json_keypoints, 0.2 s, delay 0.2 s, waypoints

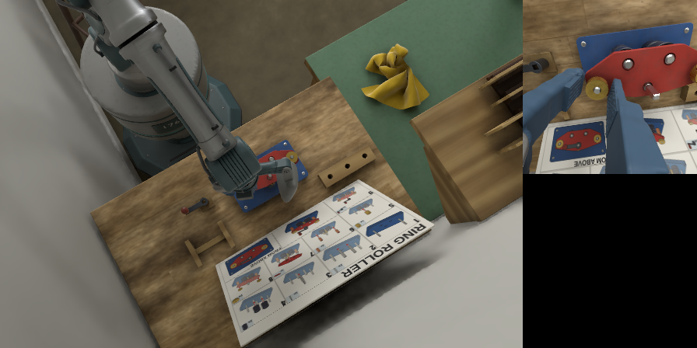R 498 73 92, 4 7 -100, 41 91 8, 35. Camera 633 25 1033, -15 9 -98, 52 85 0
{"arm": {"points": [492.7, 64.9, 211.8, 486.9, 48.2, 90.0, 509.0, 97.8, 94.3]}}

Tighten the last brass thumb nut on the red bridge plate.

{"arm": {"points": [490.7, 63.8, 211.6, 492.0, 46.5, 89.7, 489.2, 100.8, 94.2]}}
